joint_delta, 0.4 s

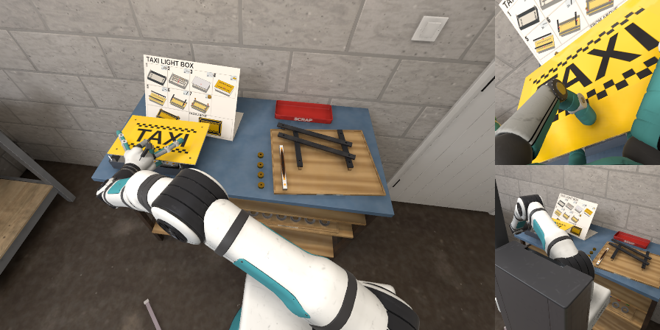R joints -68 65 66 -93 67 -51, 551 617 142, 97 -3 -22, -22 0 -97, 50, tips 0 19 111, 112 -36 129, 24 32 149, -23 32 149, -115 -38 126. Torso joints 718. Base. Head 8 53. Camera 15 202 795, 59 8 -80, 14 -99 0

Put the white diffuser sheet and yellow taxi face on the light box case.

R487573356525497424485t500503495i500500501m495489497r505489497l499500500 B500500500 E500500
